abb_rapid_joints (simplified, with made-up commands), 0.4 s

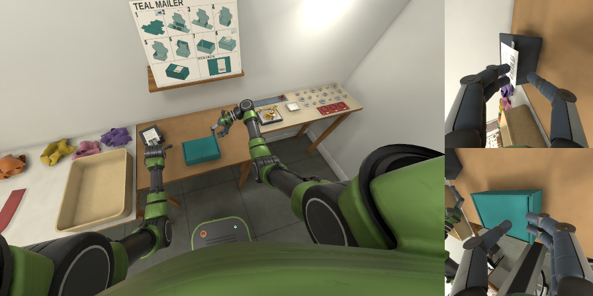R joints 3 29 67 71 -100 93, 626 -79 134, -4 50 -87, 8 -86 -50, 23, tips 0 -20 145, 12 19 146, -12 19 147. L joints 2 5 92 -9 -73 21, 660 299 79, 84 34 -42, -39 -16 -91, 28, tips 0 23 145, 12 -22 147, -12 -22 147. Torso joints 661. Base. Camera 100 -13 851, 51 -10 -86, -19 -98 0
T_ROB_R: MoveAbsJ [3.0,29.0,67.4,70.6,-99.8,92.7], v10, fine, tool0;
T_ROB_R: g_MoveTo 22.5;
T_ROB_R: Set_thumb [0.0,-20.2,145.4];
T_ROB_R: Set_index [11.5,19.4,146.4];
T_ROB_R: Set_middle [-11.5,19.5,146.8];
T_ROB_L: MoveAbsJ [1.8,5.4,91.7,-8.9,-73.4,21.1], v10, fine, tool0;
T_ROB_L: g_MoveTo 27.8;
T_ROB_L: Set_thumb [0.0,22.8,145.4];
T_ROB_L: Set_index [11.5,-22.3,146.8];
T_ROB_L: Set_middle [-11.5,-22.0,146.8];
Set_torso [660.8];
Set_base [0.0,0.0,0.0];

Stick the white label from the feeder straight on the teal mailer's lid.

T_ROB_R: MoveAbsJ [3.1,28.9,67.6,70.6,-99.8,92.8], v10, fine, tool0;
T_ROB_R: g_MoveTo 22.4;
T_ROB_R: Set_thumb [0.0,-19.7,145.5];
T_ROB_R: Set_index [11.5,19.1,146.3];
T_ROB_R: Set_middle [-11.5,19.1,146.1];
T_ROB_L: MoveAbsJ [3.0,8.8,87.5,-8.4,-72.4,20.1], v80, fine, tool0;
T_ROB_L: g_MoveTo 13.9;
T_ROB_L: Set_thumb [0.0,15.3,145.4];
T_ROB_L: Set_index [11.5,-14.9,146.8];
T_ROB_L: Set_middle [-11.5,-14.6,146.8];
Set_base [-0.2,0.0,0.0];
